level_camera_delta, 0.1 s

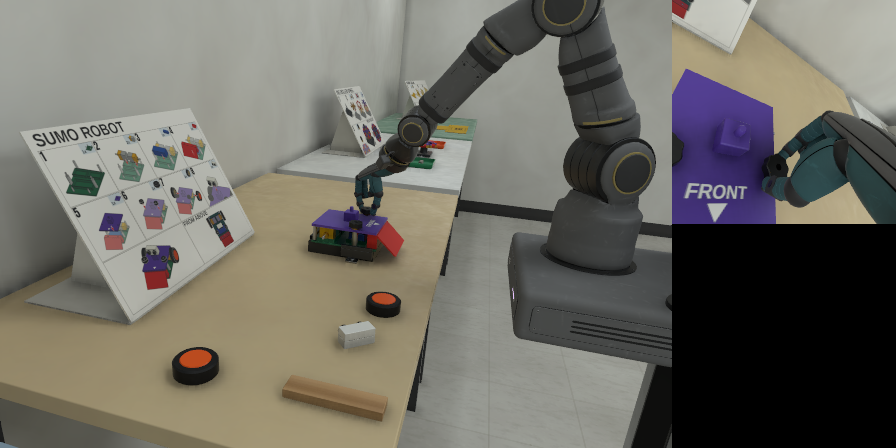R 82 299 1001, 0 100 -1, -64 1 77, 11, tips 12 23 104, 12 56 105, 6 37 53. Base. Camera 378, 2 32 95, 100 -5 0

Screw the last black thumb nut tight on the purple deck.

R499499498501528499489t505525490i505474489m500500500 B500500500
